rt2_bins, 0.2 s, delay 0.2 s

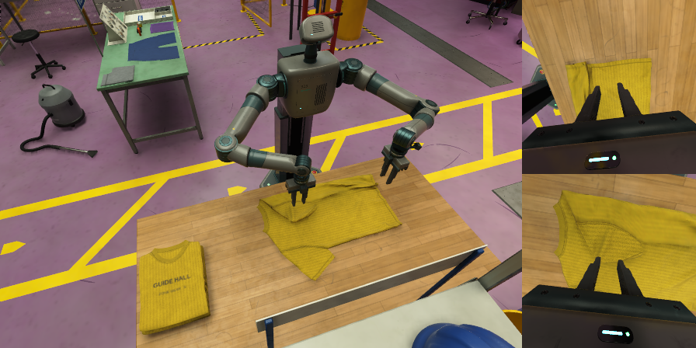R 579 -246 125, 1 -1 -100, 0 100 -1, 40. L 622 186 190, 0 0 -100, 100 0 0, 40. Base. Camera 1298 -605 1248, -64 16 -75, 29 96 -4

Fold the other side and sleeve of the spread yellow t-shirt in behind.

0 130 128 127 128 128 128 175 130 128 127 128 128 128 174 159 124 128
